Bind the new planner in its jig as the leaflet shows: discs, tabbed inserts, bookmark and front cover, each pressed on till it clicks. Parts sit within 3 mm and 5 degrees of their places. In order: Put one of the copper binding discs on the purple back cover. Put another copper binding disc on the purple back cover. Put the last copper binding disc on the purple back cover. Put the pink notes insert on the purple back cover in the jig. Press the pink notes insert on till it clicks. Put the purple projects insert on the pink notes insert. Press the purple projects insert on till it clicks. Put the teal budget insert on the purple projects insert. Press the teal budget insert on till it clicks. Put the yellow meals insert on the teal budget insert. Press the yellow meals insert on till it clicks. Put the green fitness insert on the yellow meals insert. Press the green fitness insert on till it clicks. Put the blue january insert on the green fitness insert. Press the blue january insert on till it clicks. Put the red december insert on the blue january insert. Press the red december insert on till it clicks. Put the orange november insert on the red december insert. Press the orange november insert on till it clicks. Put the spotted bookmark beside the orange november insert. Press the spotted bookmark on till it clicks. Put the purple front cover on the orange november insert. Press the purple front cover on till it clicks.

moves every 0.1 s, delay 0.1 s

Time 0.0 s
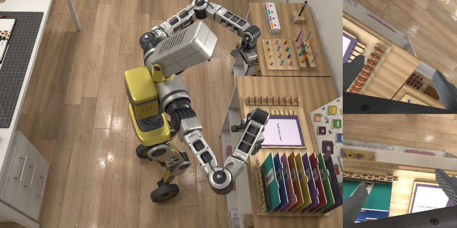C560 R588815402500600500466500594110e548772343 L592808505500600500466500594110e539758553

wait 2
R500500500500501500500
R500500500501502500500
R500501500501504500500
R501501500502506501500
R501501500503507501500
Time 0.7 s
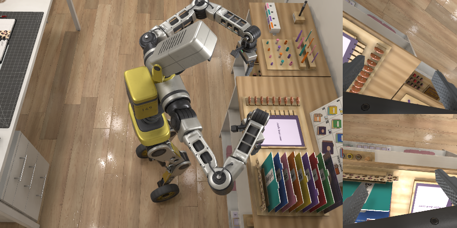C560 R588815402500600501469499595110e548772343 L592808505500600500466500594110e539758553

R500502500503509501500e497503499
R500502501503510501500
R501502502504511501500
R501503503505512502500
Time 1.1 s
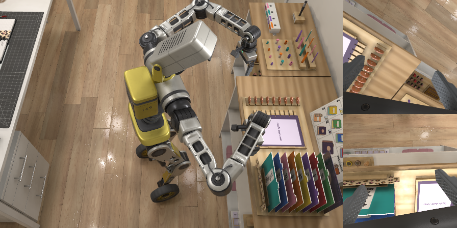C560 R588815402499600505481495598110e547774342 L592808505500600500466500594110e539758553

R502503504505513502500
R501503506505514502500
R501503507505514503500
R502503508506515504500e500504500
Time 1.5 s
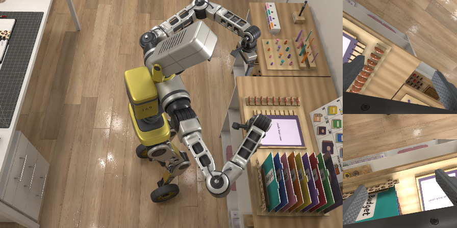C560 R589817404498599513501487599110e547779342 L592808505500600500466500594110e539758553

R502503510506515504500e501500501
R502502512506515505500e506516503 Le500500501
R503501514506515505500e510520505
R504501520507517507500e514522507
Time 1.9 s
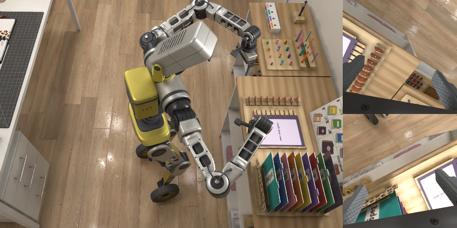C560 R589818408496598521523480595110e547780342 L592808505500600500466500594110e539758553

R504501525507518508500e516519509
R503500527506518508500e516514509
R503499523505515507500e513508508
R503498520504513507500e513505508
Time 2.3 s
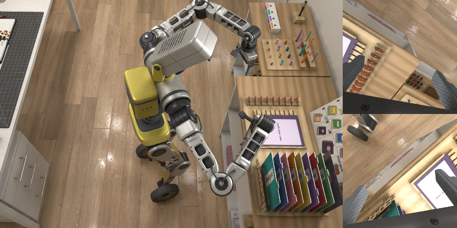C560 R591818416492595531547476585110e552788345 L592808505500600500466500594110e539758553

R502497521503512507500e513501507
R502497521501512507500e515498509
R502496521500512507500e515496509
R502495521500512506500e515494510
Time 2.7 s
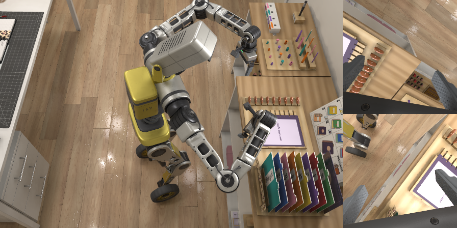C560 R592817425489592537565479573110e558789349 L592808505500600500466500594110e539759553

R502495519499511505500e514494510
R502495517498511505500e515492512
R502494516497511505500e513488509
R502494514496511504500e512486509
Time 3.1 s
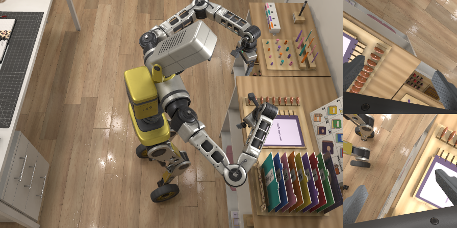C560 R592815434487592537578486561110e565786354 L592808505500600500466500594110e539758553

R502494512496511503500e511486509
R502495510496511503500e509485509 Le500499500
R502495509495511502500e508484509
R503494507495511501500e507483509
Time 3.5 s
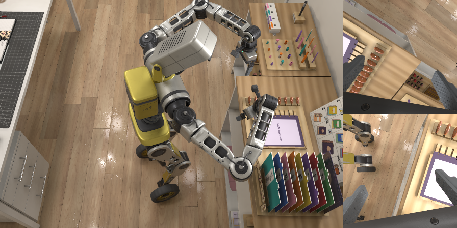C560 R593813439488594533588494548110e570779358 L592808505500600500466500594110e539758553

R504494505495511501500e505483507
R504495503495510501500e504485506
R504495502496509500500e502485505
R503496501496509500500e501486504
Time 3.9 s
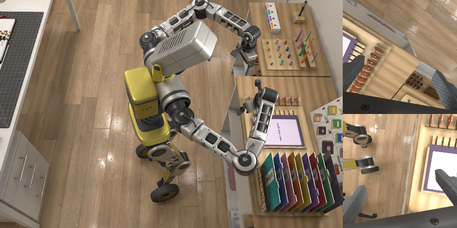C560 R595810442491596527594499533110e572772361 L592808505500600500466500594110e539758553

R503496501496509499500e501487504
R503496500497507499500e500488503
R503496500498506500500e500490503
R503497499498505500500e500492503
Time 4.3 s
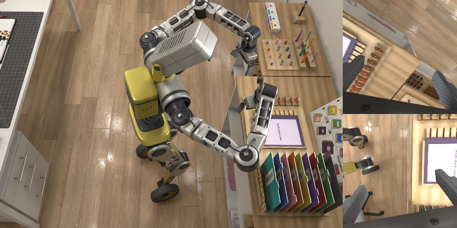C560 R596808442495597523598500521110e573766363 L592808505500600500466500594110e539758553

R502498499498504499500
R501499499499503499500
R501499500
hold
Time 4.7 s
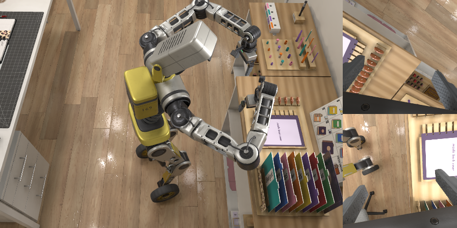C560 R597807442497598521599500514110e573764364 L592808505500600500466500594110e539758553

hold
hold
B500500498
B501500491
B501500482
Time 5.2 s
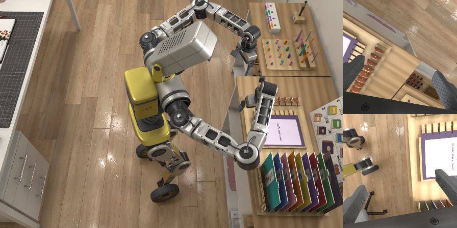C560 R597807442497598521599500514110e573764364 L592808505500600500466500594110e539758553

B502500473
R500500499 L500500499 B502500465
R500500499 B503500457
B504500450
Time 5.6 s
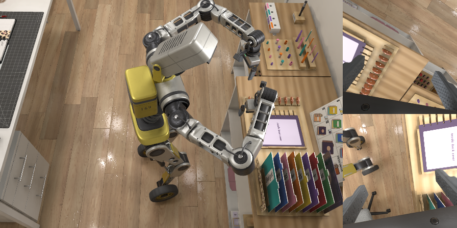C560 R596807433499598521600500506110e566764357 L596808497500600500473500596110e547758549

R500500499500501500500 L500500499 B504500443
B504500437
R499500499 B505499432
B505499427
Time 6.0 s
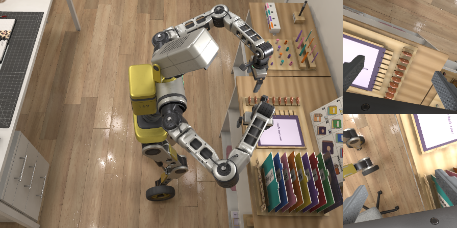C560 R592807415503598521599500488110e549764346 L603808478500600500490500599110e563758537

L501500499 B505500423
B505500421
B506500419
B506499419
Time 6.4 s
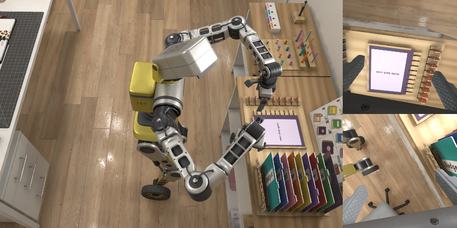C560 R582807392508598520594500466110e523764335 L607808450500600500513500599110e581758518

B506499419
B506500420
B505500422
R500500500500500501500 B505500425
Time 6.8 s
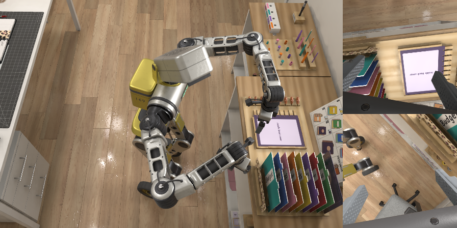C560 R565807371512598517583500444110e495764330 L604808421500600500537500593110e595758493

R500500500 B505499429
B505500434
B504500440
L500500501 B503500447
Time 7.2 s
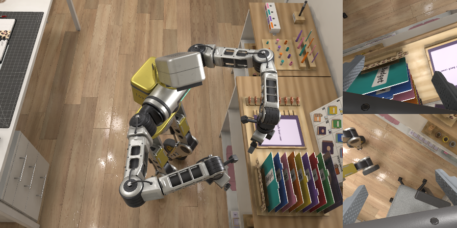C560 R546807357515598515569500427110e469764331 L595808397500600500556500583110e603758469

B503500454
B503500461
L501500501 B503500469
R501500501 B502500478
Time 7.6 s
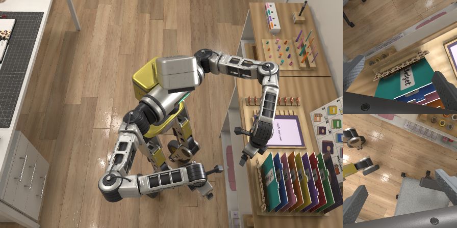C560 R533807349517598512557500418110e452764336 L586808383500600500568500574110e604758453

B501500486
L501500501 B501500495
R501500500 B510500500
B524500501
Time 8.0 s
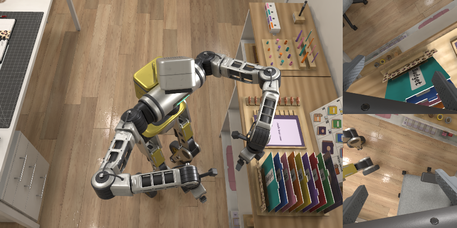C560 R528807348518598511553500415110e447764337 L584808378500600500571500570110e605758447

R502501498500499500500 B540500500
B550500499
B555500499
B553500500
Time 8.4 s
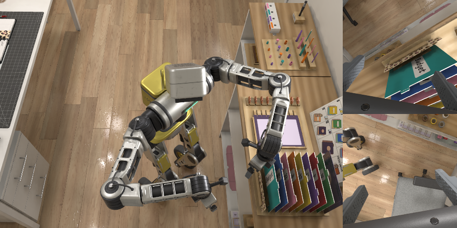C560 R539807337518598511554500416110e458764326 L595808368500600500571500571110e616758437

B545500500
B532500500
B516500500
B504500504
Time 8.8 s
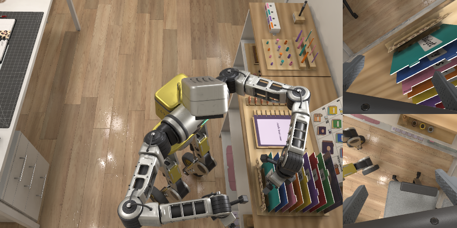C560 R554808322517598512554500416110e472764312 L609808353499600500571500570110e630758423

B499500514
B500500528
R502500500 B503500541
B505500553
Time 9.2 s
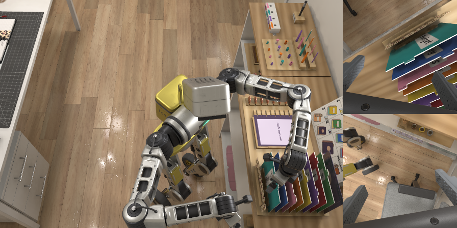C560 R558807323517598512558500418110e478764310 L612808357500600500568500573110e631758427

L501500501 B505500562
R501500500 B505500569
B505500572
B506500573
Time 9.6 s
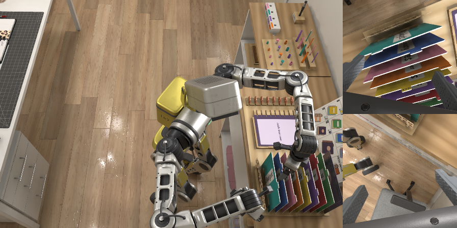C560 R579807331515598515571500430110e502764302 L626808373500600500553500584110e631758445

L500500500 B506500572
B505500568
B504501561
B503501551
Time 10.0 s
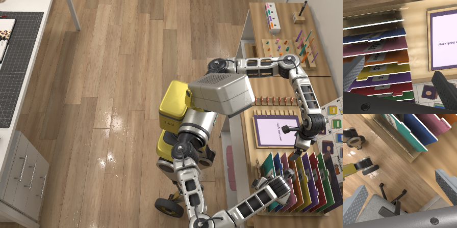C560 R601807344511598518585500447110e533764300 L638808396500600500534500594110e627758467

R499500500 B503500540
L500500499 B502500527
B501500513
R499500499 L499500499
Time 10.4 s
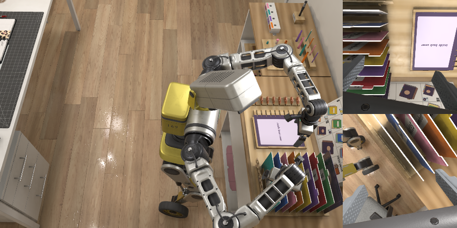C560 R612807354509598519591500458110e550764301 L642808410500600499522501598110e622758479

L499500499
hold
hold
R500501500500500500460 L498502508500487500460
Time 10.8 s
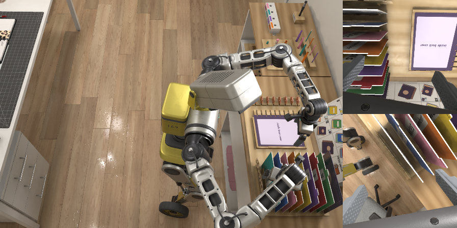C560 R612807354509598519591500459110e550764301 L642808410500600500521500598110e622758479

R500502500500500500460 L495504516500473500460
R500503500500500500460 L494505522500463500460
R500504500500500500460 L494507525500457500460
R499504499500500500460 L493508526500455500465
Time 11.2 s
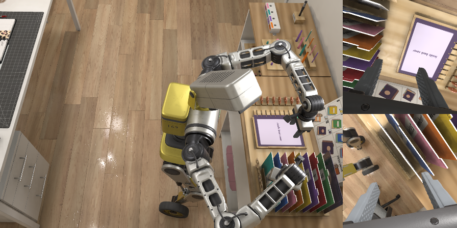C560 R612808354509598519591500459061e550765301 L640809416500600500487500599052e622758486

R499503499500500500488 L493508526500455500500e493495527
R500503499 L493508527500455500500e492494526
R500504499 L492509526500455500500
R500504500 L493510526500455500500
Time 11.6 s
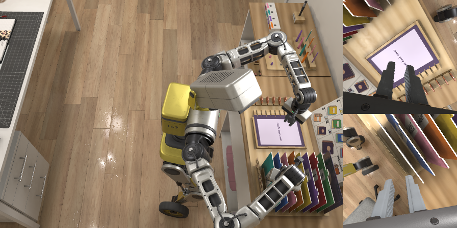C560 R612810354509598519591500459020e550765301 L637813427501600500428501569017e619756498

R500504500500499500500 L493511526500454500500
R500503499 L493511526500454500500
R499503499 L493511526500455500500e489499523
R499504499 L493512526500455501500e488499523
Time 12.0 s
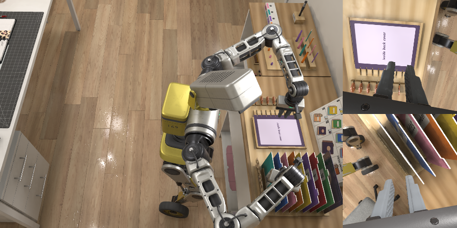C560 R612811353509598519592500460020e550766301 L634818439501600500400501507017e615757509

R500504499 L492512526500455501500
R500504500 L492513526500455500500
R500503500 L493514526500455500500
R500503499 L493514526501455500500
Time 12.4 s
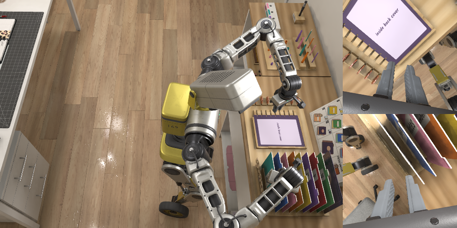C560 R612813353509598519592500460020e549767300 L631823450500600500418500443017e610758519

R500504499 L493515526501455500500e486506520
R499504499 L493516526500455500500e484506521
R499503500 L493516526500455500500e483509522
R500503500 L493516526500455500500e483511520
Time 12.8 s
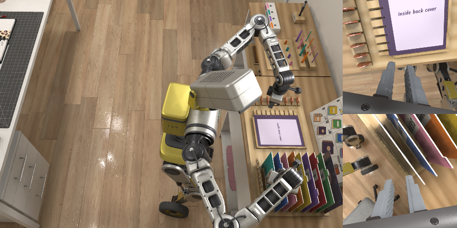C560 R612815353509598519591500460020e549767300 L628830462500600500472500404017e603761528

R500504500 L493517526500454500500e482512519
R500504499500499500500 L493517526500454500500
R500503499 L492518526500455500500e479521520
R500503499 L492519526501455500500e478522520
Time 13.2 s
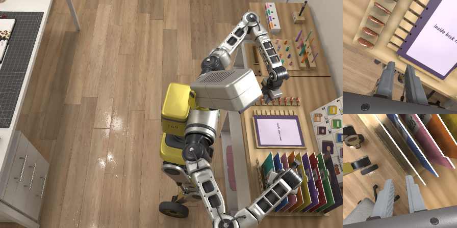C560 R612816353508598519592500460020e549768300 L625837473500600499540499408017e595767537

R500504500 L493519526501455500500e479518515
R499504500 L493519526500455500500e476518515
R499503499 L493520525500456500500e476518514
R500503499 L493518523500461500500
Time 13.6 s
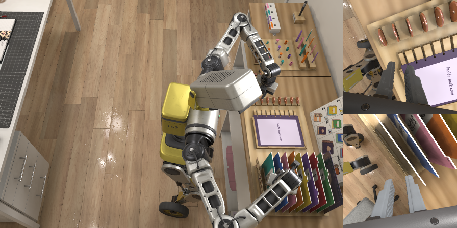C560 R612818352508598519592500461020e549768300 L621845484500600500589500454017e585776545

R500503500 L495515518500468500500
R500502500 L497509510500481500500
L499503504
hold
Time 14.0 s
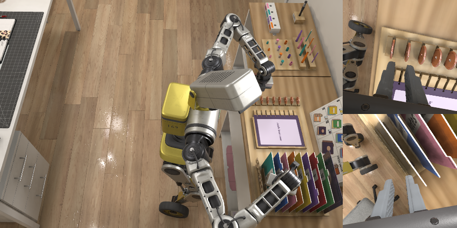C560 R612819352508598519592500461020e548769300 L619852492500600500600500499017e577780549

hold
L491518503
L484535505500499500500
L487535504
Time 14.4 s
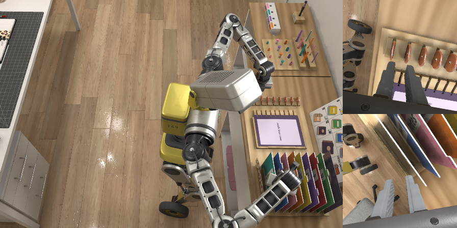C560 R612819352508598519592500460020e548769300 L618855493500600500600500499017e576781549

L495527502
L499519500
L500513500
L500507500
